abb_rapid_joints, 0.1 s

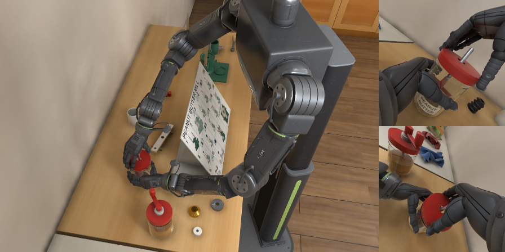R joints 41 28 -77 89 32 -42 26, 479 -17 926, 0 2 -100, 73 68 1, 81, tips 13 -9 104, 17 88 104, 2 88 105, -11 85 103, -23 82 89. L joints 14 8 -55 49 46 28 60, 485 -23 864, 38 -89 -26, -92 -39 -1, 81, tips 13 10 103, 17 -85 104, 3 -84 106, -11 -84 103, -23 -80 90. Torso joints 934. Base. Camera 435 767 1972, -12 -65 -75, -99 17 0
T_ROB_R: MoveAbsJ [40.8,28.2,-77.3,89.4,31.8,-42.4,26.2], vmax, fine, tool0;
T_ROB_R: g_MoveTo 80.6;
T_ROB_R: Set_thumb [12.9,-9.0,103.6];
T_ROB_R: Set_index [17.0,88.3,104.4];
T_ROB_R: Set_middle [2.3,88.4,105.1];
T_ROB_R: Set_ring [-11.2,84.6,102.9];
T_ROB_R: Set_little [-23.1,82.5,88.7];
T_ROB_L: MoveAbsJ [13.8,8.2,-55.1,48.7,45.6,28.4,60.2], vmax, fine, tool0;
T_ROB_L: g_MoveTo 80.6;
T_ROB_L: Set_thumb [12.7,9.7,102.9];
T_ROB_L: Set_index [17.1,-84.6,104.0];
T_ROB_L: Set_middle [3.3,-84.2,105.7];
T_ROB_L: Set_ring [-11.1,-84.0,102.6];
T_ROB_L: Set_little [-22.9,-80.4,89.6];
Set_torso [934.4];
Set_base [0.0,0.0,0.0];

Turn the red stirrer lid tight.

T_ROB_R: MoveAbsJ [40.1,29.6,-77.0,89.3,33.5,-37.7,25.1], vmax, fine, tool0;
T_ROB_R: Set_thumb [14.9,-8.0,103.7];
T_ROB_R: Set_index [16.9,90.5,103.3];
T_ROB_R: Set_middle [2.3,91.4,104.1];
T_ROB_R: Set_ring [-11.2,87.6,102.9];
T_ROB_R: Set_little [-23.1,83.6,88.0];
T_ROB_L: MoveAbsJ [13.3,7.4,-54.1,48.2,45.9,29.1,59.2], vmax, fine, tool0;
T_ROB_L: Set_thumb [12.8,10.3,103.3];
T_ROB_L: Set_index [17.1,-85.6,104.0];
T_ROB_L: Set_middle [3.3,-86.2,105.7];
T_ROB_L: Set_ring [-11.1,-86.0,102.6];
T_ROB_L: Set_little [-22.9,-82.3,88.7];
